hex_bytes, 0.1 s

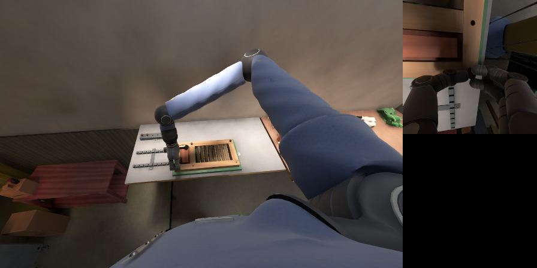R -153 760 376, 2 99 -17, 8 -17 -98, 2, tips 0 -13 159, 15 12 160, -15 10 160. Base. Head -15 50. Camera 836, 0 77 63, 100 0 0

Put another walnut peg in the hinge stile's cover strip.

8047FF821800800800FFF800800800800800800800800800800800800800800
